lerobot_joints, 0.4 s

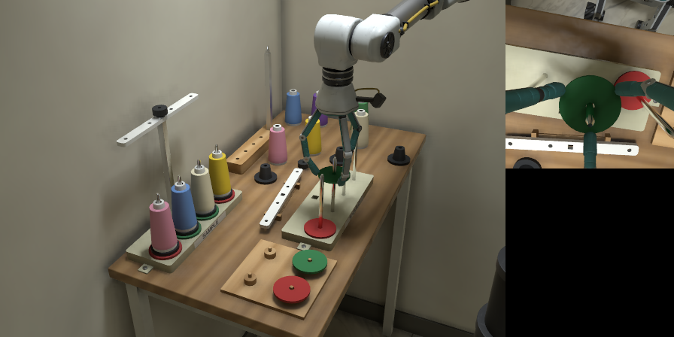R joints 71 48 -97 130 67 -82 9, 416 -133 120, -1 0 -100, 26 97 0, 61, tips 0 -36 199, 32 19 199, -33 19 199. Torso joints 461. Base. Camera -1 799 714, 48 -72 -50, -84 -54 -4
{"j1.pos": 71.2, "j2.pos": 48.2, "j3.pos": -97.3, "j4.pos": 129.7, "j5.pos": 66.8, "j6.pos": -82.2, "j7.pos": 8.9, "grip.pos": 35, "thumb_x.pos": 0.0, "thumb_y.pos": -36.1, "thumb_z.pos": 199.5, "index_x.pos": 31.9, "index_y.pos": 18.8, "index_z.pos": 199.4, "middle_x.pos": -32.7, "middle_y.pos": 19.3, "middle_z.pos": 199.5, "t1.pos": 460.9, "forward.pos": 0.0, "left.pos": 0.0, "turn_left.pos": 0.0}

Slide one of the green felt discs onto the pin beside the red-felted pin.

{"j1.pos": 64.4, "j2.pos": 45.4, "j3.pos": -102.1, "j4.pos": 122.1, "j5.pos": 57.7, "j6.pos": -75.4, "j7.pos": 7.8, "grip.pos": 27, "thumb_x.pos": 0.0, "thumb_y.pos": -31.1, "thumb_z.pos": 198.4, "index_x.pos": 23.8, "index_y.pos": 13.9, "index_z.pos": 197.4, "middle_x.pos": -24.7, "middle_y.pos": 14.3, "middle_z.pos": 197.5, "t1.pos": 460.7, "forward.pos": 0.0, "left.pos": -0.1, "turn_left.pos": 0.0}
